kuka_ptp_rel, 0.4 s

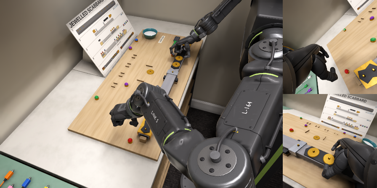R joints 43 81 -89 130 4 -27 104, 375 -217 60, 3 46 -89, 100 0 4, 31, tips 13 9 91, 13 69 91, 5 36 59, -8 35 51, -18 34 47. L joints 74 82 -96 131 38 -55 67, 431 297 128, 0 0 -100, -100 0 0, 22, tips 14 -15 90, 13 -64 91, 5 -36 62, -8 -34 55, -17 -33 50. Torso joints 733. Base. Camera 190 703 744, 28 -64 -71, -93 -37 -3

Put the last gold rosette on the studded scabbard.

R: PTP_REL {A1 23.06, A2 -10.92, A3 -10.94, A4 -9.67, A5 48.52, A6 3.27, A7 -48.74}
R: GRIP(31.3)
R: SET_middle({middle_x 0.0, middle_y 0.0, middle_z 1.5})
R: SET_ring({ring_x 0.0, ring_y -0.1, ring_z 1.5})
R: SET_little({little_x -0.2, little_y 0.4, little_z 1.1})
L: PTP_REL {A1 0.01, A2 -0.13, A3 -0.02, A4 -0.20, A5 0.09, A6 0.05, A7 -0.07}
